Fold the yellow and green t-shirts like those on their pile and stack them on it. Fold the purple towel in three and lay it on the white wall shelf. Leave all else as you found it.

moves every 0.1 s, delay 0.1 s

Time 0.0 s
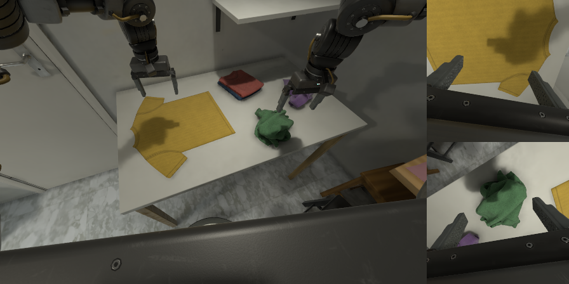C556 R573596350500600500401500490110e619512313 L451597372500600500401500490110e421514319 E494556

hold
E497490
E491464
E482432
E476407
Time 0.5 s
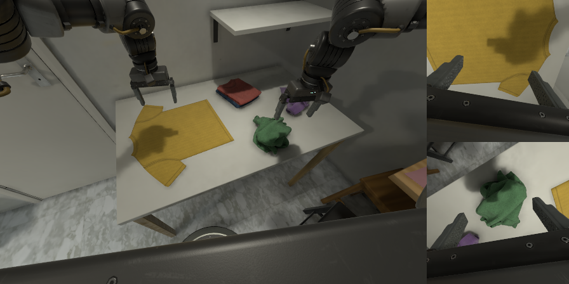C549 R569598351500600500401500486110e617514315 L447599368500600500401500486110e418516314 E492549

E474400
E478415
E486447
hold
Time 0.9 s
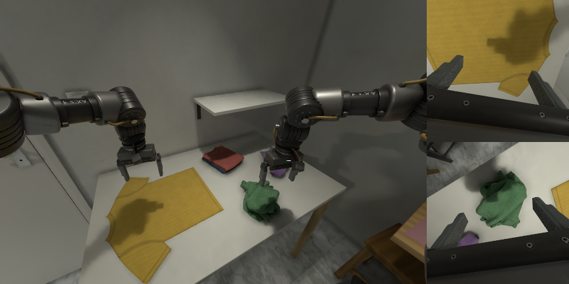C527 R557606354500600500403500477110e608522323 L434606359500600500403500477110e410524303 E486528

hold
hold
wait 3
E501503
E510521
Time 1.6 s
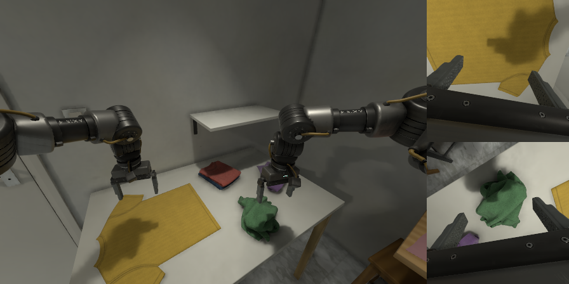C526 R556606354500600500403500476110e607522324 L433607358500600500403500476110e410524302 E486526

E526551
E541581
E549597
E545590
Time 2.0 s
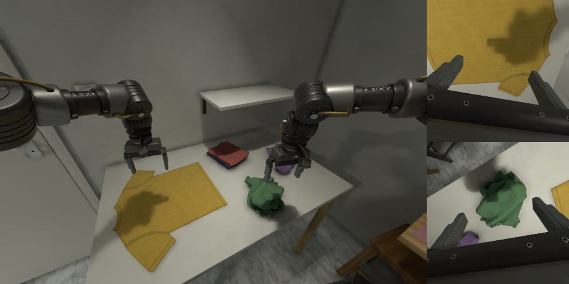C538 R570602348500600500401500487110e617518313 L448602367500600500401500487110e418520313 E492539

E531563
hold
hold
hold
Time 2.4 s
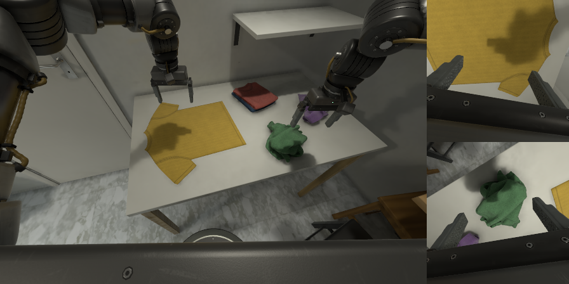C554 R585597341500600500400500500110e627513300 L466597375500600500400500500110e430515326 E500554

hold
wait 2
R496501501500496500500 L500502496500502500500
R493503502500493500495 L500503491500505500495
R490505504500490500500 L499505488500506500500
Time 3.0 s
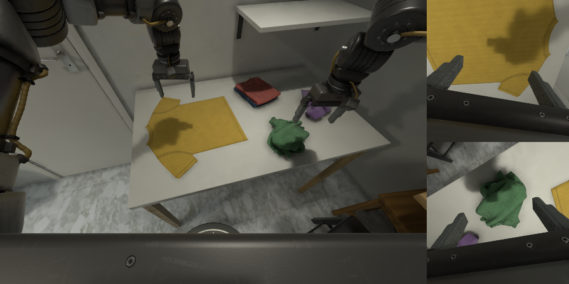C554 R584597341500600500400500497110e626513300 L467598375500600500400500503110e429515326 E500554

R488505504500489500492 L498505486500507500491
R487505504500488500500 L499506485500508500500
R487505504500487500496 L499506484500509500487
R486505505500485500500 L499506482500509500500
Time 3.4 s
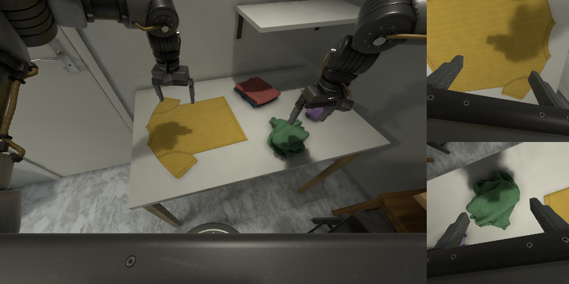C554 R580599343500600500402500481098e623513304 L467600369500600500401500513107e424515326 E500554

R484506505500484500496 L499506481500509500492
R483506506500483500500 L499507480500510500500
R483506506500483500495 L499508479499510500495
R482507506500483500500e484499510 L499508478499511500500e489498497
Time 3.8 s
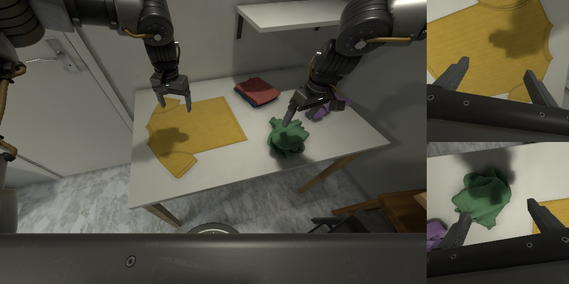C554 R573602345500600500409500459089e617514309 L466603361500600501404499527087e419515325 E500554

R481508506500482500495e483499511 L499508477500512499495e489498497
R481507506501481500500e483500511 L499508477500512500500
R481508507501481500496e484502511 L499509477500512500495
R482509507500481500500e483503511 L499510477499512500500
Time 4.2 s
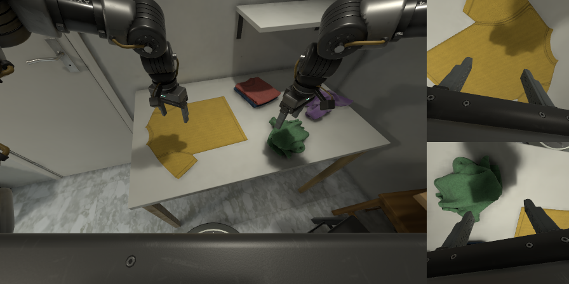C554 R565605348500600500423500437080e610514313 L466606352500600500409500543077e415514324 E500554

R481509507500481500495e483503511 L499510477499512500495
R480509507500480500500e482503511 L499511477500512500500
R480509507500480501495e482504510 L499511477500513500495
R481511506500481501500e483504509 L499511477500513500500
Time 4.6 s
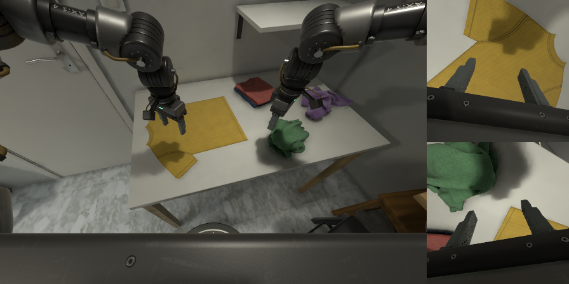C554 R557609351500600500443500418070e602516318 L465611342500600500418500558067e412516324 E500554

R482511506500481500495 L500512478500513500495
R482511506501481500500 L500512479499512500500
R483512506501481500495 L499513480499512500496
R483513506500482500500 L499513480500513500500
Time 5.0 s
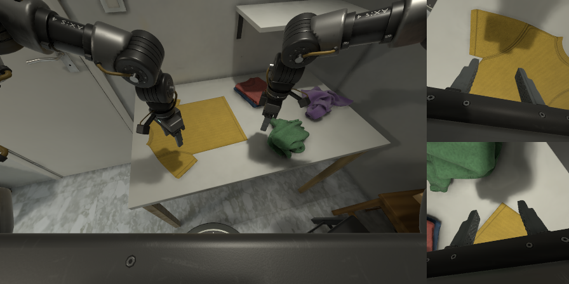C554 R549614354500600500471500404060e595518322 L465616332500600500432500573058e412518325 E500554

R484513506500483500495 L499514481500512500497
R485514505500483500500 L500514483500512500500
R485515505500484500494 L500516484500512500496
R485520505500484500500 L500519484500513500500
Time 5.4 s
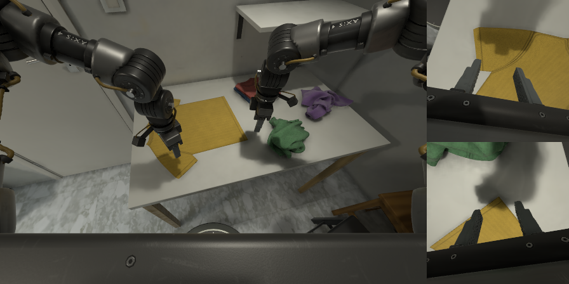C554 R543619356500600500493500400049e587521325 L465621326500600500444499583051e412522326 E500554

R486526505500483500494 L500523485499513500497
R486532505501483500500 L500528486499514500500e506521508
R487535504501484500497 L500530487500514500500e508522508
R489532503500487501500 L500527489500511500500e506521507
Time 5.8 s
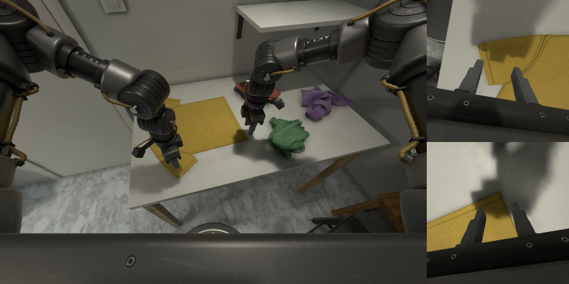C554 R537631358500600500516500401040e580529329 L465632320500600500461500592048e415530329 E500554

R491525503500490501500 L500521491500509500500e504518505
R495514502501494500500 L500512494
L500504497500502500497
hold
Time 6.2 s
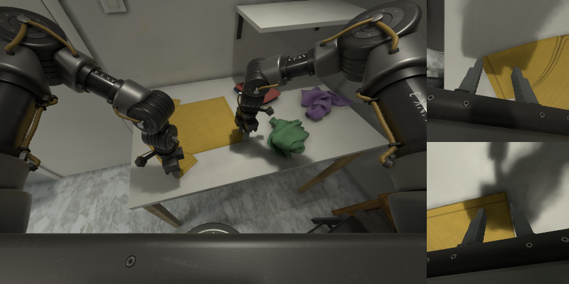C554 R535640359500600500529500404040e577534331 L465639317500600500471500596048e417536330 E500554

R500499499
hold
hold
hold
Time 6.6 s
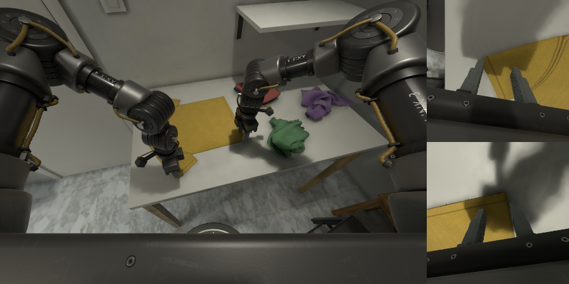C554 R534639359500600500529500404040e577534331 L465639317500600500471500596045e416536331 E500554

hold
R501504500e503508501 L500505500
R501509500e504515502 L500510500
R502512500e504516502 L500512500
R501511500e504512501 L500510501
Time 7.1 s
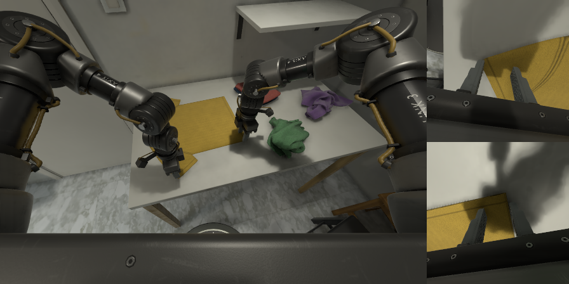C554 R535642359500600500528500404040e578538331 L465642317500600500471500596045e417538331 E500554

R501508499 L500508500
R500505499 L500505499
R500504500 L500504499
R500504500 L500505500
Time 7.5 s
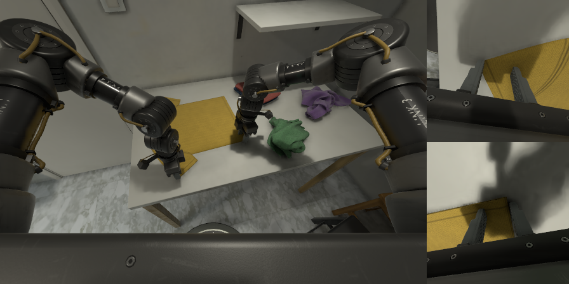C554 R535644360500600501528501404040e579540332 L465644317500600500471500596045e417540332 E500554

hold
hold
R500503500499500500495 L500503500500500500495
R500502501499500500490 L499502501500500500490
R500502502 L499502502
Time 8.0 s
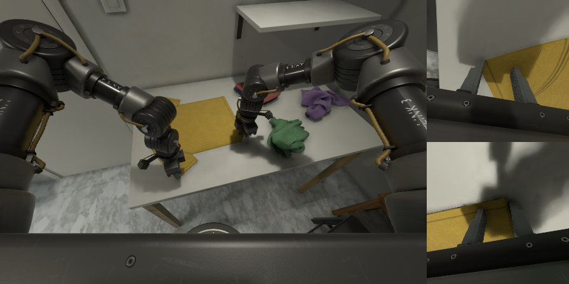C554 R535644360500600501528501404030e579540332 L465644317500600500471500596045e417540332 E500554

R500502502499500500496 L499502503500500500490
R499502502 L499502503500500500495
R499502502499500500496 L499502503500500500490
R499502502 L499502503
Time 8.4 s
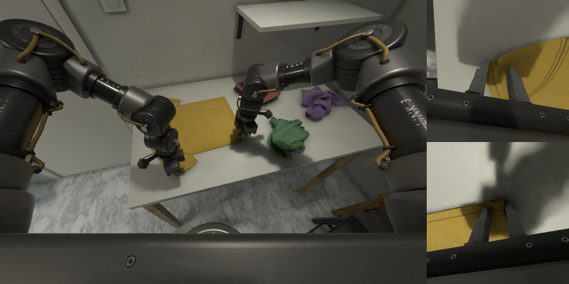C554 R535644360500600501528501404022e578540332 L464644318500600500471500596025e416540331 E500554

R500502502499500500496 L499502503500500500495
R500502502 L499502503
R499502502500500499495 L499502503500500500495
R499502503 L499502503
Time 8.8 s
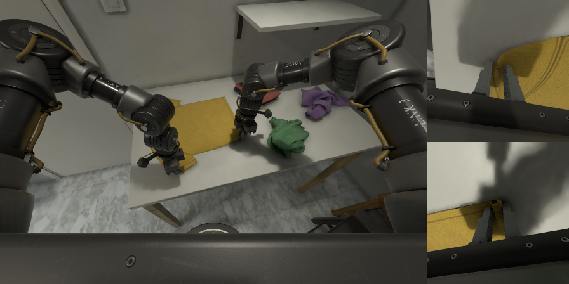C554 R535644361500600500528500404013e577541332 L464644319500600500471500596015e415540331 E500554

R499502502500500500497 L499502503500500500495
R499502502 L499502503
R500502502500500500497 L499502503499500501497
R499502503 L499502503
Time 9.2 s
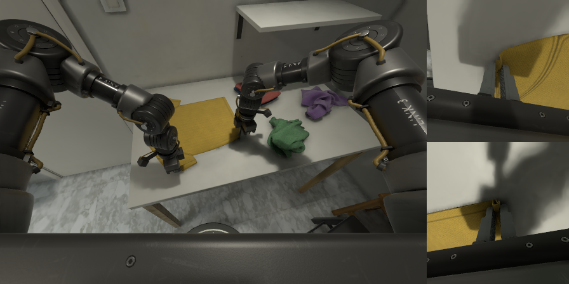C554 R534644362500600501528501404005e577541332 L464644320500600500471500596005e415540331 E500554

R499502503 L498502503500500500500
R499502503 L498502503
hold
R500502502 L499502502
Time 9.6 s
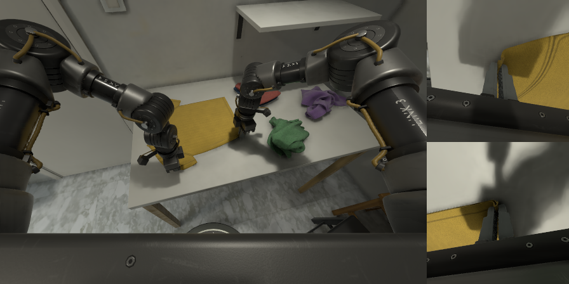C554 R534644363500600501528501404005e576541332 L464644321500600500472500596004e414540331 E500554

hold
hold
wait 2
R500500501499500500500 L499495504499499500500
R499497502 L498488506
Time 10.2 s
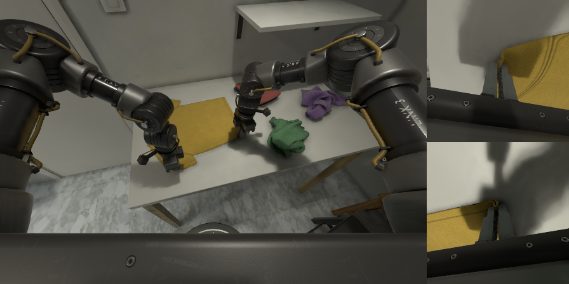C554 R534644363500600501528500404005e576541332 L463644321500600500472500596004e414539331 E500554

R499494503499500500500 L497480509498500499500
R499492504 L497476509497500499500
R499491504499500500495 L497475512497500499500e491477493
R498491504 L496477513497500499495
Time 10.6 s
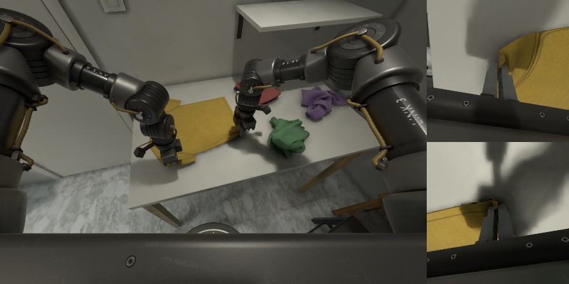C554 R534641364500600499528499404004e575539332 L462635325501600497471504596004e410531328 E500554

R498492506499500499500 L495478517497500499500
R498492507 L494479519497500499500
R497493508499500500500 L493481522497500500500
R497493508499500500500 L492483524497500500500
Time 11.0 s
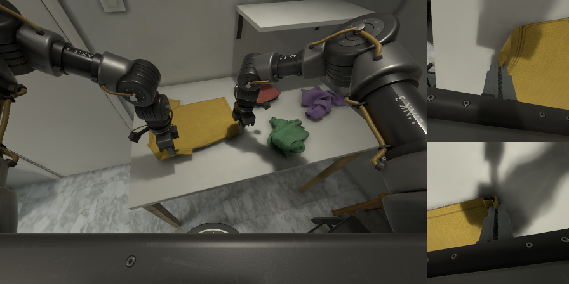C554 R533637367501600497528497404003e572538332 L460625333503600492471509595003e407525326 E500554

R498494508 L493485525497500499500
R498495508499500500500 L492488526497500499500
R497496509499500499500 L491491527497500499500
R497497510499500499500 L491493527
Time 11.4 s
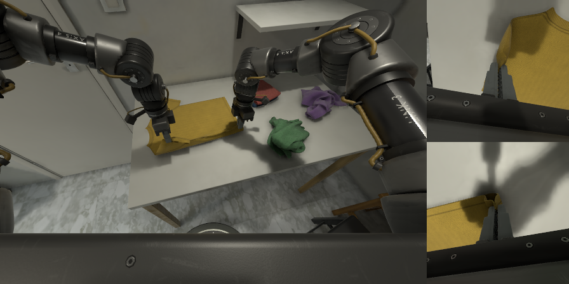C554 R532635370501600496528496404003e568537332 L457620342504599488471513595003e406523325 E500554

R497499510 L492497528498500499500
R498500510499500500500 L492500528497500499500e511500504
R497500509 L492503528497500499500
R497500510499500500500 L491505528498500500500
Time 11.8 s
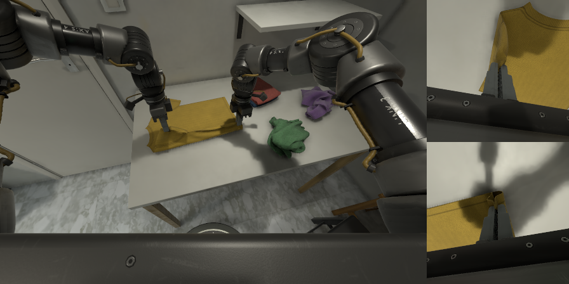C554 R531635374502600495528494404003e563539332 L454620354505598484471517594003e410524326 E500554

R497501509499500499500 L491508527497500500500
R497502509499500499500e484512500 L492510527497500499500
R497504508499500499500 L493514525497500499500e519523510
R498505508499500500500 L493518524498500499500
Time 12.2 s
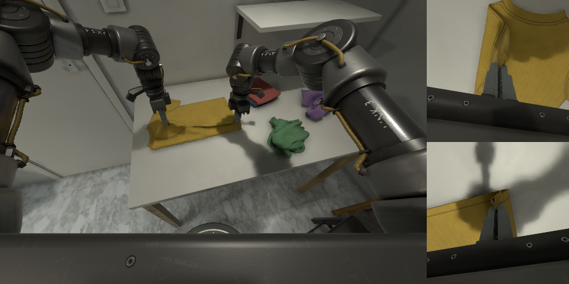C554 R529636378502600493528493404003e557543332 L450623365506598479472522593003e418530330 E500554

R498505507499500500500 L494521520498500499500
R499506506 L494522517497500499500
R499507505499500499500e483516498 L496523513497500500500e527531507
R499507504e484518498 L497524512497500500500
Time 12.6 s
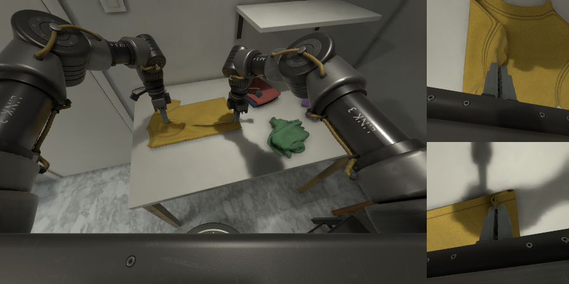C554 R529638381502600492528491404003e551548332 L448632373508596475472526592003e428542333 E500554

R498507502499500500500e486516498 L497523509498500499500
R499505502499500500500e489510498 L498518507
R500503501e493505498 L499510504499500500500
R500501500
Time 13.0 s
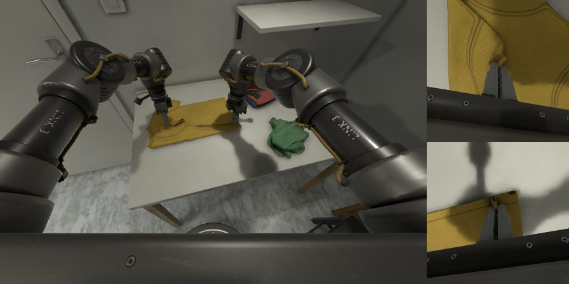C554 R528641382503599490528490405003e546553331 L447640377509596472472529592003e436552334 E500554

hold
hold
hold
hold
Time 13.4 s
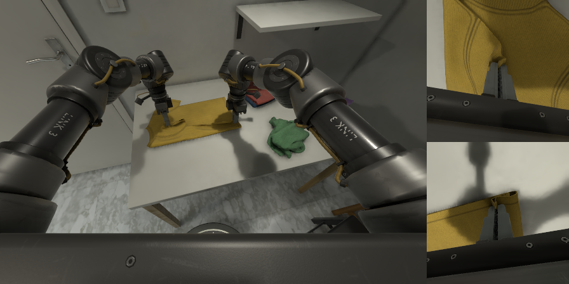C554 R528641382503599490528490405003e546552331 L447640377508596472472530591003e437552334 E500554

hold
R500500501501500500510 L500500501501500500510
R499500502501500500512 L499499502502500500512
R499500503501500501500 L499499502502500500500
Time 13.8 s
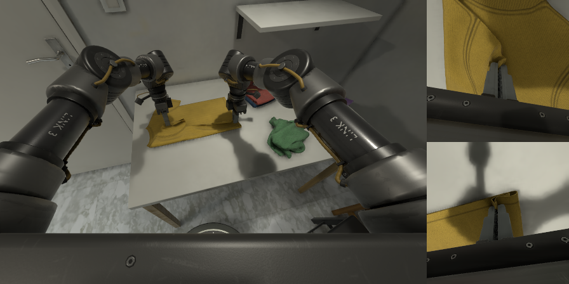C554 R528641382503600491528491404003e546552331 L447640377508596473472529592003e436551334 E500554

R498500503502499501522 L498499503502500501523
R499500504503500501500 L499500504502500501500
R499499505503500501508 L499499505503500501532
R499499505 L499499505504500501500
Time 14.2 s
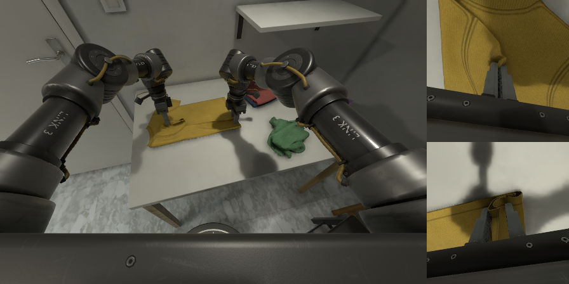C554 R528641384502600494528494404032e548552331 L446640379507597476472525593007e435550334 E500554

R498499506502500500505 L498498506504500501528
R497498507503500501500 L497497508505500502500
R498495509504500501500 L496495511506500502504
R498491510503500501500 L497490512507500502500
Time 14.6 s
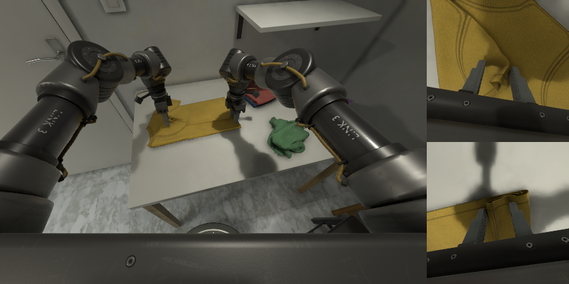C554 R527640387500600498529498404038e548552331 L445639382505598483471518594046e432548334 E500554

R497486508502500501500 L497485511508500502500e487490498
R498479503 L497478506507500502500
R500472499501500500503 L499473501505500502500
R502464496 L501465498505500502500
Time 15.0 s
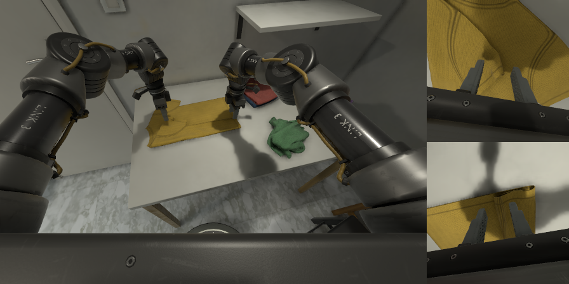C554 R526634389500600500529500404038e548546331 L444633385503600492471509595046e426542333 E500554

R503458493 L502459497504500501500
R503455492 L501456496504500501500e487465492
R501456492 L500459496503500501500e491467491
R502463494 L500466496502500501500
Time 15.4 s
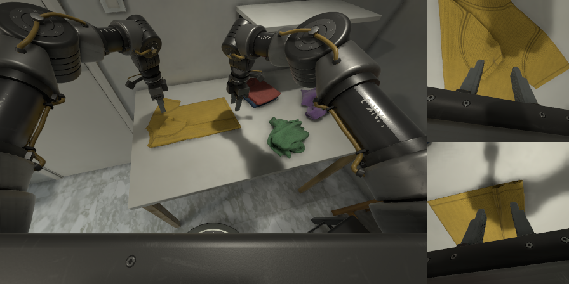C554 R527617387500600501529501404041e554533330 L445616384501600498471502596046e420529330 E500554

R501472495 L500474498
R501486497 L501486499501500500500
L501495500
hold
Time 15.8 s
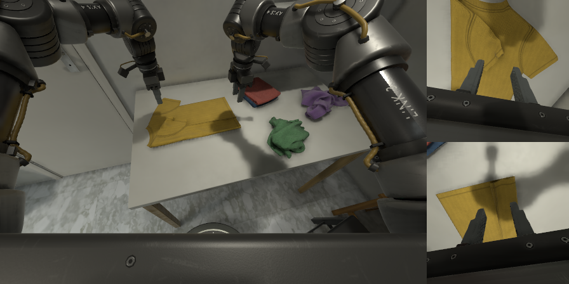C554 R527607385500600501529501404041e555527329 L445607384500600500471500596046e419524328 E500554

hold
R500499500 L500500500
R502499494500501500500 L500499495500501500500
R505498485500502500500e522490500 L499498485500502500500
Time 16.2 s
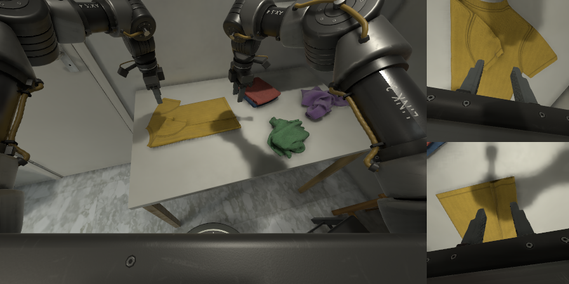C554 R527607385500600500529500404041e556527329 L445607384500600500471500596046e418523328 E500554

R509496474500503500500e535481497 L497496474500504500500
R511494465500505500500e542480495 L496494466500505500500
R513493459500506500500e544480492 L496493461500506500500
R513493456500506500500e542480490 L496493458499506500500e472482483
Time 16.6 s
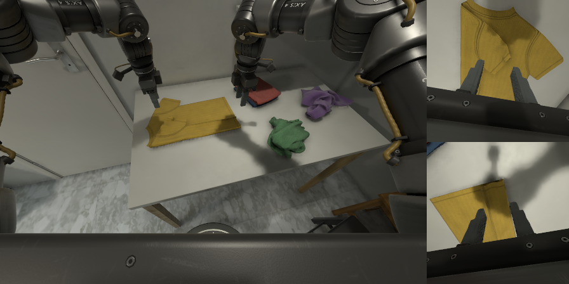C554 R531605374500600501523500403041e572519327 L443605373500600501477499597046e406520323 E500554

R514494453499506500500e540484489 L495494455499506500500e473481481
R515493451499507501500e539489489 L495493453499506500500e473484481
R515494451499507500500e536492488 L495494453499507500500e473490482
R515493453499506500500e531491488 L495494454499507500500e476492483
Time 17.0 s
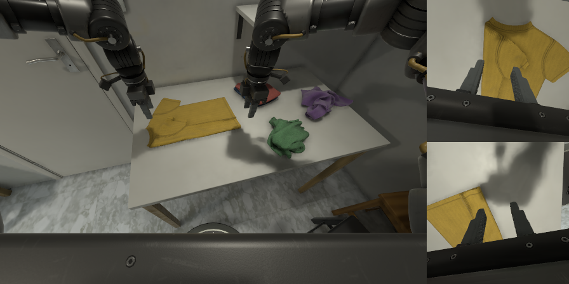C554 R536603355500600501514501401041e588514322 L441603354500600500485500599046e395513316 E500554

R514495456499506500500e524485486 L496494457499506500500
R513495460499506500500e519484486 L496495462499505500500
R511496466499505500500e515489488 L497495468499505500500
R508496473499504500500 L497496474499504500500
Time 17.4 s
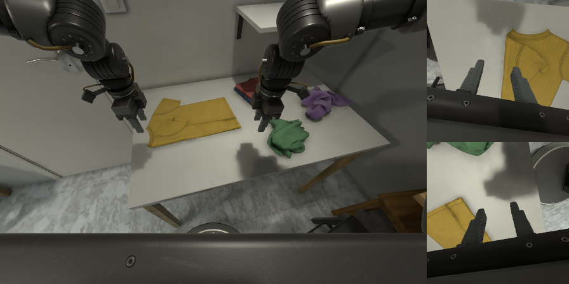C554 R542601337500600501506501400041e597509317 L439601338500600500494499600046e387511310 E500554

R506497482 L498497483
L499499492500501500500
hold
hold
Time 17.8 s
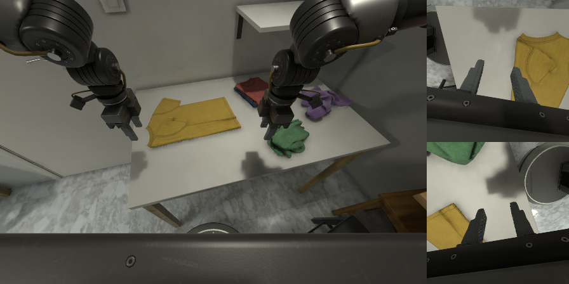C554 R544599331500600501503501400041e599508315 L439599331500600501497499600046e385510308 E500554

hold
R500500499
B500500495
B500500485
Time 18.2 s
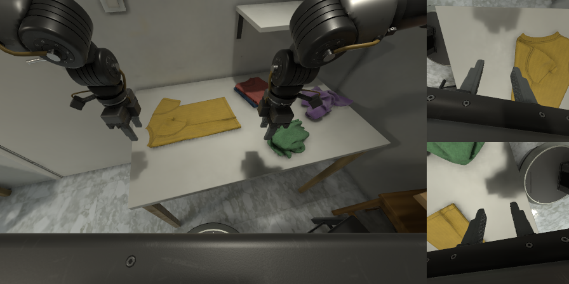C554 R544599331500600500503500400041e600508315 L439599331500600500497500600046e386510309 E500554

B500500473
L502500500 B500500463
R502500500 B500500454
R502500499500501500500 L502500500 B500500444
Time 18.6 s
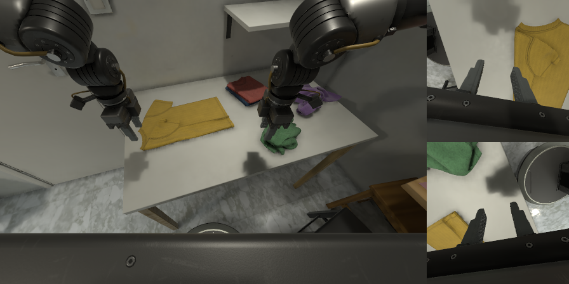C554 R544599331500600500503500400041e601508313 L439599331500600500497500600046e388510311 E500554

B500500437
B500500431
R501500500 B500500427
B500500423
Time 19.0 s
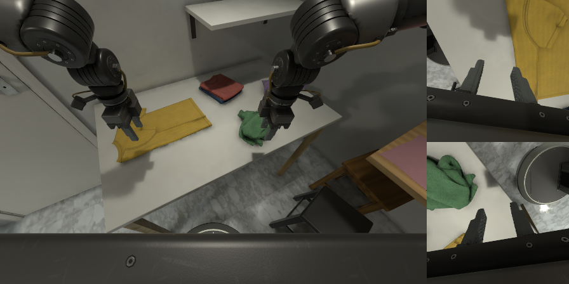C554 R544599331500600500502500400041e602508312 L439599331500600500497500600046e388510312 E500554

L501499500 B500500421
B500500420
L500500500 B500500420
B500500424
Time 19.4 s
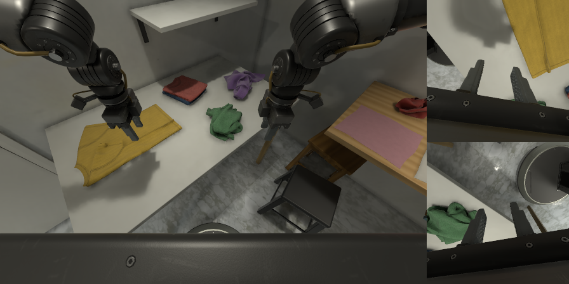C554 R544599331500600500502500400041e602508312 L439599332500600500497500600046e389510312 E500554

B500500428
B500500433
B500500439
B500500447
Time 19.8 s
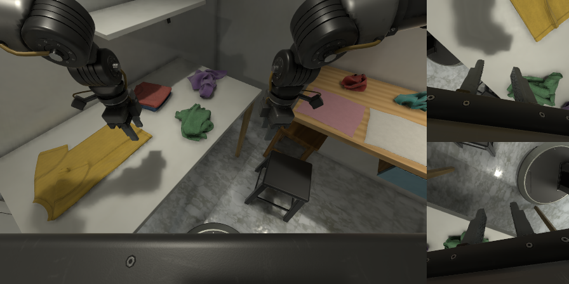C554 R544599331500600500502500400041e602508313 L439599332500600500497500600046e388510311 E500554

B500500457
R499500500 L499500499 B500500466
L498500499 B500500476
R498500500 B500500488
